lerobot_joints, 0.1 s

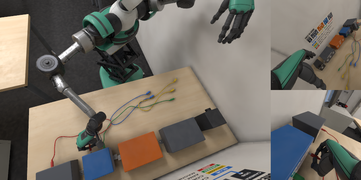R joints 98 92 -94 94 -132 84 -49, 456 -661 773, 29 -14 -95, -43 -90 0, 1, tips 19 34 107, 19 56 109, 6 45 62, -10 43 56, -22 42 51. L joints 131 5 -46 45 81 -97 -6, 595 -11 1220, 4 -7 -100, -61 78 -8, 96, tips 15 12 123, 21 -106 124, 4 -106 125, -13 -107 122, -28 -104 102. Torso joints 126. Base. Camera 616 -536 1516, -25 37 -90, 75 66 6
{"right_j1.pos": 98.1, "right_j2.pos": 92.1, "right_j3.pos": -93.6, "right_j4.pos": 93.9, "right_j5.pos": -131.6, "right_j6.pos": 83.5, "right_j7.pos": -49.2, "right_grip.pos": 1, "right_thumb_x.pos": 19.1, "right_thumb_y.pos": 34.4, "right_thumb_z.pos": 106.8, "right_index_x.pos": 18.5, "right_index_y.pos": 55.5, "right_index_z.pos": 108.6, "right_middle_x.pos": 6.4, "right_middle_y.pos": 44.9, "right_middle_z.pos": 62.3, "right_ring_x.pos": -9.8, "right_ring_y.pos": 43.2, "right_ring_z.pos": 55.7, "right_little_x.pos": -21.9, "right_little_y.pos": 41.9, "right_little_z.pos": 50.9, "left_j1.pos": 130.6, "left_j2.pos": 5.0, "left_j3.pos": -46.4, "left_j4.pos": 45.3, "left_j5.pos": 81.0, "left_j6.pos": -97.3, "left_j7.pos": -5.6, "left_grip.pos": 100, "left_thumb_x.pos": 15.1, "left_thumb_y.pos": 12.0, "left_thumb_z.pos": 123.1, "left_index_x.pos": 21.1, "left_index_y.pos": -105.7, "left_index_z.pos": 124.2, "left_middle_x.pos": 4.0, "left_middle_y.pos": -106.2, "left_middle_z.pos": 125.3, "left_ring_x.pos": -12.5, "left_ring_y.pos": -106.9, "left_ring_z.pos": 121.5, "left_little_x.pos": -28.1, "left_little_y.pos": -104.4, "left_little_z.pos": 102.2, "t1.pos": 126.4, "forward.pos": 0.0, "left.pos": 0.0, "turn_left.pos": 0.0}

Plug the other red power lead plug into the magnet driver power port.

{"right_j1.pos": 98.0, "right_j2.pos": 91.9, "right_j3.pos": -93.6, "right_j4.pos": 93.5, "right_j5.pos": -131.5, "right_j6.pos": 83.3, "right_j7.pos": -49.3, "right_grip.pos": 0, "right_thumb_x.pos": 19.1, "right_thumb_y.pos": 40.4, "right_thumb_z.pos": 103.8, "right_index_x.pos": 19.5, "right_index_y.pos": 49.8, "right_index_z.pos": 105.4, "right_middle_x.pos": 6.4, "right_middle_y.pos": 44.9, "right_middle_z.pos": 62.7, "right_ring_x.pos": -10.0, "right_ring_y.pos": 42.6, "right_ring_z.pos": 55.9, "right_little_x.pos": -21.5, "right_little_y.pos": 42.0, "right_little_z.pos": 51.0, "left_j1.pos": 130.6, "left_j2.pos": 4.9, "left_j3.pos": -46.4, "left_j4.pos": 45.2, "left_j5.pos": 81.0, "left_j6.pos": -97.3, "left_j7.pos": -5.6, "left_grip.pos": 100, "left_thumb_x.pos": 15.1, "left_thumb_y.pos": 12.0, "left_thumb_z.pos": 123.1, "left_index_x.pos": 21.1, "left_index_y.pos": -105.7, "left_index_z.pos": 124.2, "left_middle_x.pos": 4.0, "left_middle_y.pos": -106.2, "left_middle_z.pos": 125.3, "left_ring_x.pos": -12.5, "left_ring_y.pos": -106.9, "left_ring_z.pos": 121.5, "left_little_x.pos": -28.1, "left_little_y.pos": -104.4, "left_little_z.pos": 102.2, "t1.pos": 126.4, "forward.pos": 0.0, "left.pos": 0.0, "turn_left.pos": 0.0}
